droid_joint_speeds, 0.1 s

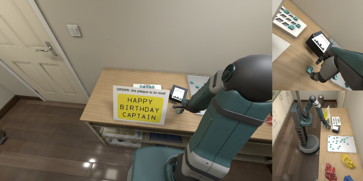R joints 16 20 142 -16 -3, 449 -96 49, -6 -2 -100, 97 -23 -5, 19, tips 15 23 124, 15 71 125, 6 43 74. Torso joints 620. Base. Camera 16 182 747, 63 7 -77, 12 -99 0

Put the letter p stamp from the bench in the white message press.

[0.00, 0.19, -0.02, -0.17, -0.03, 0.80, 0.000, 0.000, 0.000, 0.000, 0.000, 0.000, 0.000, 0.000, 0.000, 0.000, 0.000, 0.000, 0.00]
